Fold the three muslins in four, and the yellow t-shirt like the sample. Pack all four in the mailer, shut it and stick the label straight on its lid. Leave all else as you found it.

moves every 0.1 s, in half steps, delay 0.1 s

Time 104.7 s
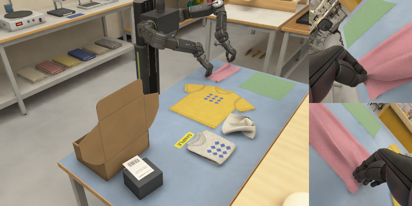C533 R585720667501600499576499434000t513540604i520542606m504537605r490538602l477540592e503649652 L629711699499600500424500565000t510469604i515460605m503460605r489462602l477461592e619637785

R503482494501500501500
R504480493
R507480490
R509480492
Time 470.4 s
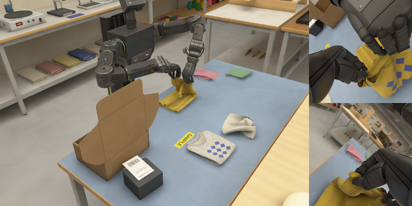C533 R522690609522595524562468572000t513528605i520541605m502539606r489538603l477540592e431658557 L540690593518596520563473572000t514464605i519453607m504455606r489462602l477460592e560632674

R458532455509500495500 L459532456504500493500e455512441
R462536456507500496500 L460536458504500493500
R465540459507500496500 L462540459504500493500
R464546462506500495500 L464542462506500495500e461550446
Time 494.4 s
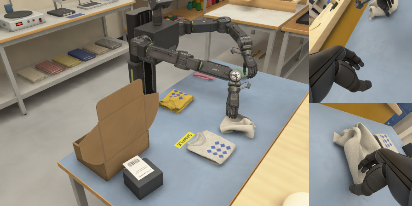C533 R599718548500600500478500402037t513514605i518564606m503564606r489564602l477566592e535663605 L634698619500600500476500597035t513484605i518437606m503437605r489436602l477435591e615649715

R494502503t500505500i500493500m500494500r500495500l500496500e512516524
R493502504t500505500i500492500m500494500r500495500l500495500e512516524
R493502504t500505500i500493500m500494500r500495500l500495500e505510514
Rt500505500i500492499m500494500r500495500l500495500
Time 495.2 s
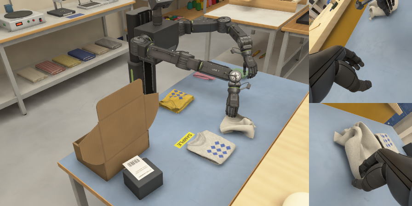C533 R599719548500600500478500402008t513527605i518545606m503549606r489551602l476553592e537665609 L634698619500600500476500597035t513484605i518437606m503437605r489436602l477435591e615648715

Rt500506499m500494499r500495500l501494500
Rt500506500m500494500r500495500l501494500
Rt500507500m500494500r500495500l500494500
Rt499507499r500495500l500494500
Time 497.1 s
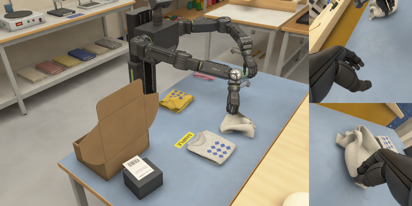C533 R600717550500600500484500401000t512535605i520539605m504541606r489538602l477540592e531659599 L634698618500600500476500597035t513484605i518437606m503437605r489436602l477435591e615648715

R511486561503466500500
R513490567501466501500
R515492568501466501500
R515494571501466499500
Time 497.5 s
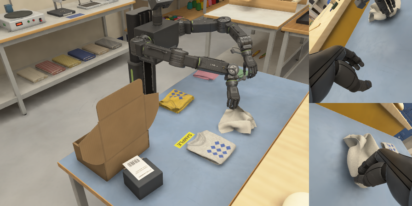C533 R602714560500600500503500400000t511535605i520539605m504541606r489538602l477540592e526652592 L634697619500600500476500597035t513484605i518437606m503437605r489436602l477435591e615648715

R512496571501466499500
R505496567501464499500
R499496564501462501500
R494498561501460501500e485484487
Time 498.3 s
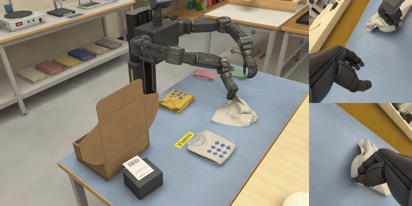C533 R604713584501600499548499412000t511535605i520539604m504541606r489538602l477540592e521646587 L634697619500600500476500597035t513484605i518437606m503437605r489436602l477435591e615648715

R488498531501478501500
R491498520
R494498508500494500500
hold
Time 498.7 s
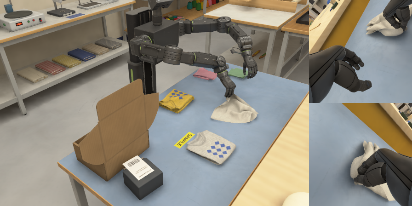C533 R602713589500600500559500419000t511535604i520538604m504541606r489538602l477540592e518645585 L634697618500600500476500597035t513484605i518437606m503437605r489436602l477435591e615648715

hold
hold
hold
hold
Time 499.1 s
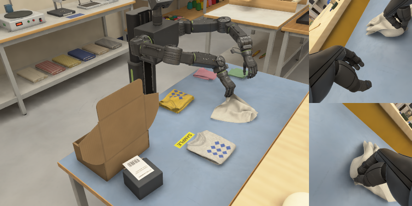C533 R602713590500600500560500420000t511535604i520538604m504541606r489538602l477540592e518645585 L634697618500600500476500597035t513484605i518437606m503437605r489436602l477435591e615648715

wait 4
R495498510500494500500 L496500498
R490496518500488500500 L494500497500502500500
R484492526500480500500 L492500494500504500500
R478490532500474500500 L492498491499506499500
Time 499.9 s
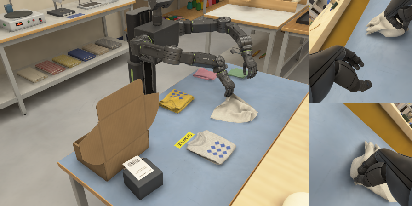C533 R601713591500600500563500422000t511535604i520538604m504541606r489538602l477540592e517645585 L634698618500600500476500597035t513484605i518437606m503437605r489436602l477435591e615648714

R471488536500468500500e474486484 L490500490499506499500
R465488538500466500500e469482482 L489500488500508500500
R458488537501464501500 L489500488500508500500
R454490535501464501500 L491500487500508500500
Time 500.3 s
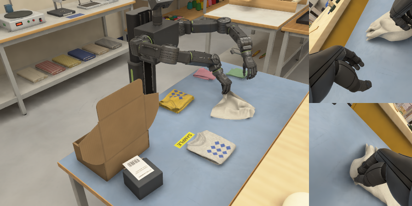C533 R597711597500600500576499435000t511535604i520538604m504541606r489538602l477540592e513642582 L633698616500600500480500598035t513484605i518437606m503437605r489436602l477435591e615649713

R448490529501462501500 L492500488500506500500
R441490525500462500500 L489500488500506500500
R436490522500462500500 L489500488500508500500
R434492518501464499500e439488475 L489500488500508500500
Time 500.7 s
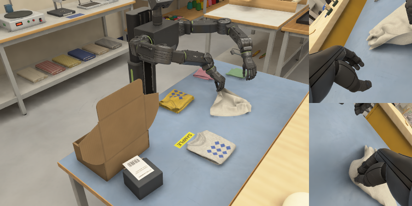C533 R588710603500600500589500454000t511535604i520538604m504541606r489538602l477540592e504640577 L631698614500600500484500599035t513484605i518437606m503437605r489436602l477435591e614650711

R432494515501464501500 L492500488499508499500
R432496512501464501500 L492502488499508499500
R436496508501466501500 L490502490
R440498504501468501500 L490500490500506500500
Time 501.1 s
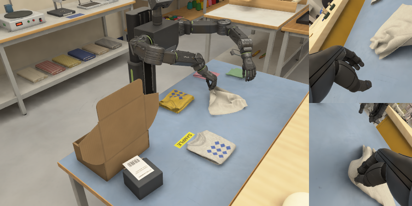C533 R577709605501600500596499473000t511536604i520538604m504542607r489538602l477540592e493639573 L630698612500600500489500599035t513484605i518437606m503437605r489436602l477435591e614651708

R450498500501474501500 L493498493
R462498500500480500500 L495500494501504499500
R479498501
R489500502 L497500500500502500500
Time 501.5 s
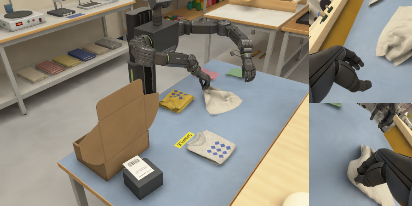C533 R567708606501600500600499493000t511536604i520538604m504542607r489538602l477540592e482638570 L629699610500600500492500600035t513484605i518437606m503437605r489436602l477435591e614651706

R496500501501498501500
hold
hold
hold
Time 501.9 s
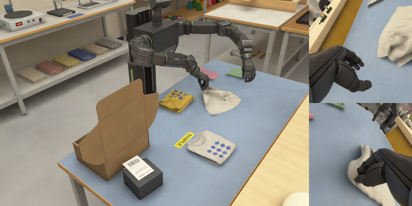C533 R566708606500600500600500495000t511536604i520538604m504542607r489538602l477540592e481638570 L629699610500600500493500600035t513484605i518437606m503437605r489436602l477435591e614651706

R500502503500506500500 L496496504
R500504506500514500500 L491496508500498500500
R500510508500522500500 L487496512500496500500
R500512508497528500500 L484494515500496500500
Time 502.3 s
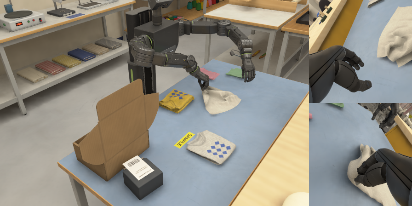C533 R566709606500600501600500492000t511536604i520538604m504542607r489538602l477540592e482639570 L628699610500600500493500600035t513484605i518437606m503437605r489436602l477435591e614651707

R498516510497532500500 L481494518500496500500
R500518511499534499500e537512507 L480494519500496500500
R500520511500536500500 L480494519500494500500
R501520510500538500500 L480494519500494500500
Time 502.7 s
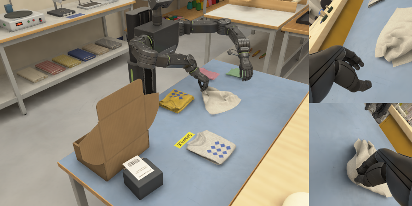C533 R566711607500600500597500476000t511536604i520538604m504542607r489538602l477540592e486642571 L626698612500600500490500600035t513484605i518437606m503437605r489436602l477435591e614650710

R500518508500538500500 L480492519
R500518508499538499500 L480494519500496500500e501484513
R500516508499536499500 L481494518500496500500e501488513
R498516507499532501500e541502514 L483494514500496500500
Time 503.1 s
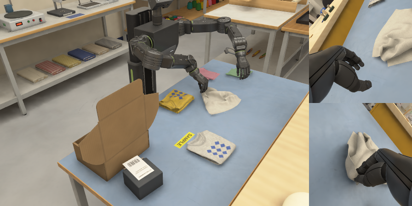C533 R566715609500600500587500451000t511535604i520538604m504542607r489538602l477540592e493645572 L622697616500600500487500599035t513484605i518437606m503437605r489436602l477435591e615648714

R498512507499526501500e540492517 L485494511501496501500
R498510504500520500500e529488514 L490496510
R500506503500514500500 L493498507
hold
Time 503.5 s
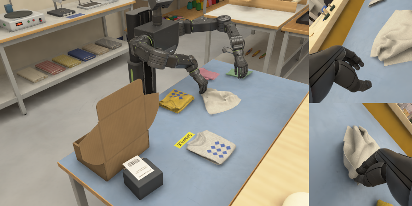C533 R566718610500600500577500436000t511535604i520538604m504542607r489538602l477540592e499644574 L619696618500600500484500599035t513484605i518437606m503437605r489436602l477435591e615647716

hold
hold
Ri497491496r500501500
Rt503511495i498498498m500498497r499506501l499505501
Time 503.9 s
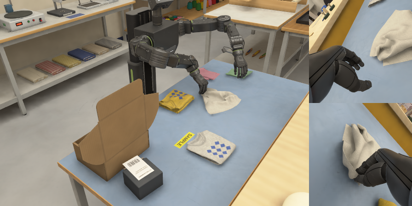C533 R566718610500600500575500434000t511535604i519538604m504542607r489538602l477540592e500644575 L619696618500600500484500599035t513484605i518437606m503437605r489436602l477435591e615647716

Rt502494499i500512501m499512500r499516501l498515501
Rt503482500i501521501m500517499r498524501l499519500
Rt503480501i500521501m500515499r501516500l501518499
Ri500515499m500511499r502508499l502510499
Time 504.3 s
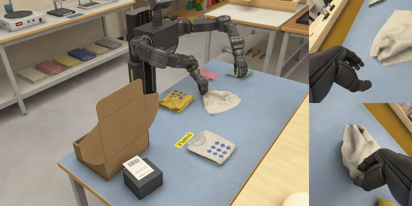C533 R566718610500600500575500434008t512530604i518549606m503552606r488553604l475553593e500644575 L619696618500600500484500599035t513484605i518437606m503437605r489436602l477435591e615647716

Rt500494500i500506499r501503499l501505499
Rt500499500i500501500
hold
hold
hold
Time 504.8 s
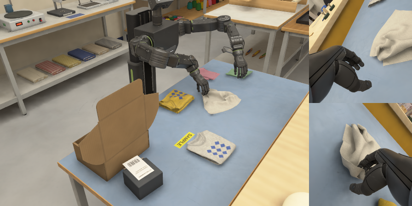C533 R566718610500600500575500434034t513516605i518562606m503563605r489562603l477564592e500644575 L619696618500600500484500599035t513484605i518437606m503437605r489436602l477435591e615647716

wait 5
R496486501500498500500e500484503 L484498509499498499500
R496474501500496500500e493468501 L470498517499496499500
R496458501500494500500e490452504 L452498525499494499500
R494450497500492500500e480452502 L441498528500494500500
R495444480500482500500e452464490 L434500520500494500500
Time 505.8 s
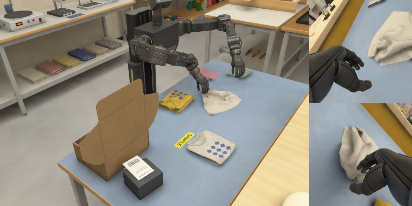C533 R566715610500600500576500436034t513516605i518562606m503563605r489562603l477564592e500639575 L615696621501600499482501598035t513484605i518437606m503437605r489436602l477435591e615646719

R493446457500474500500e427480481 L430502513501494501500
R492450436500470500500e410486477 L431502502500494500500
R491456423500470500500e411492482 L432504495500494500500
R493466416501472499500e420496487 L431504491500496500500
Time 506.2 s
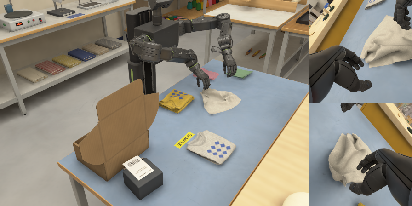C533 R565705604500600500585500447034t513516605i518562606m503563605r489562603l477564592e488634573 L603697624500600500478501598035t513484605i518437606m503437605r489436602l477435591e615644720

R494476412501472499500e428500491 L430506489501494501500
R499488411499474499500 L430506486500494500500
R503498410499476499500 L431508482500492500500
R506506410499480499500 L431510479500492500500
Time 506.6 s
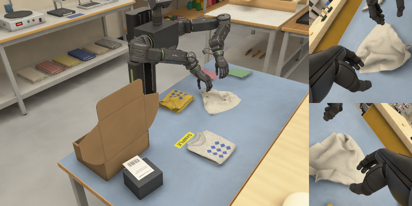C533 R564700588500600500593500463034t513516605i518562606m503563605r489562603l477564592e475634571 L591698621501600500475500597035t513484605i518437606m503437605r489436602l477435591e614644713

R509512410500480500500 L433512478500492500500
R510514417499482499500 L437512477500494500500
R511516427499484499500 L444510478500494500500
R509516442499488499500 L457508483
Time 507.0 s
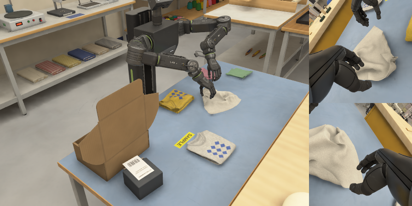C533 R566702572500600501597500475034t513516605i518562606m503563605r489562603l477564592e472637570 L579700617501600500470500595035t513484605i518437606m503437605r489436602l477435591e612645703

R509512456497492500500 L469506488499496501500e487502466
R505508476 L480504494e491500478
hold
hold
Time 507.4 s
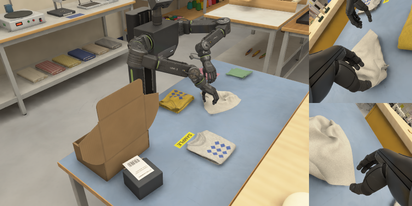C533 R568705562500600500598500481034t513516605i518562606m503563605r489562603l477564592e473639569 L572701614500600500467500595035t513484605i518437606m503437605r489436602l477435591e610645696

hold
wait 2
R500498503500498500500 L503498503
L504498504
hold
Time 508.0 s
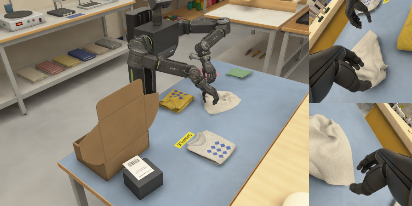C533 R568705562500600500598500481034t513516605i518562606m503563605r489562603l477564592e473639569 L572702614500600500467500595035t513484605i518437606m503437605r489436602l477435591e610645696

hold
hold
R503502503500496500500i500501500r500501500l500501500 L496502498500494500500
R506506500500490500500 L490504495500488500500
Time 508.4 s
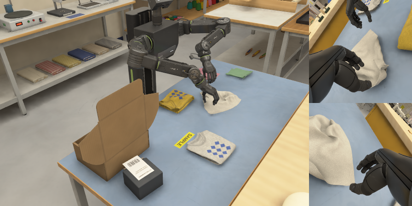C533 R568705562500600500598500482034t513516605i518562606m503563605r489562603l477564592e473640569 L572701614500600500467500594035t513484605i518437606m503437605r489436602l477435591e610645697

R510510499500482500500 L485508490500482500500
R513512496500476500500 L481510488500478500500e480488461
R514514495500470500500e523524498 L479514487500474500500e473476454
R514516495500466500500e523528498 L478516488500470500500e468472448
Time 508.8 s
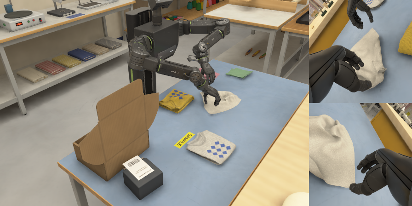C533 R570707561500600500600500493034t513516605i518563606m503563605r489563603l476565592e475642569 L570703612500600500456500590035t513484605i518437606m503437605r489436602l477435591e608645692

R511518495500466497500e523532498 L481518488500468500500e466472449
R511520498501466499500 L483522491499468499500e465476451
R508524500500472500500 L489532494500474497500e466482455
R507530502500478500500 L490540495500478500500e467488459
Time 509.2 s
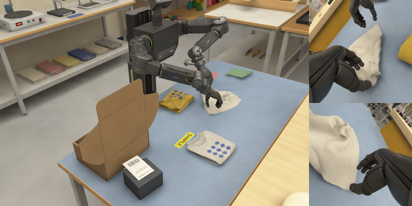C533 R572711560500600501599500515034t513516605i518563606m503563605r489563603l476565592e478647569 L566707610500600500440500580035t513484605i518437606m503437605r489436602l477435591e602640683

R504532502499486499500 L494544497500484500500e470490465
R503530503499490499500 L494544500500488500500
R503522503499492499500 L497536500499492499500
R501516501 L497530503500494500500
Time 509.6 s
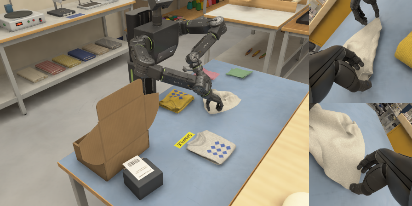C533 R573717560500600500597500524034t513516605i518563606m503563605r489563603l476565592e481652569 L565715609500600500432500573035t513484605i518437606m503437605r489436602l477435591e597638677

L500516503500496500500
hold
L500500503
hold
hold
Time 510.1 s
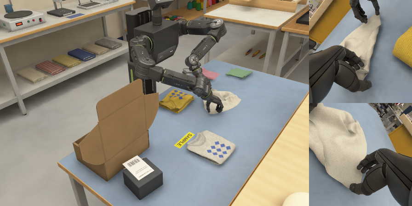C533 R573718560500600500597499525034t513516605i518563606m503563605r489563603l476565592e482654569 L565718609500600501430500572035t513484605i518437606m503437605r489436602l477435591e596641675

hold
R500502503
R498506504
R498508504
R500508503
R500508503
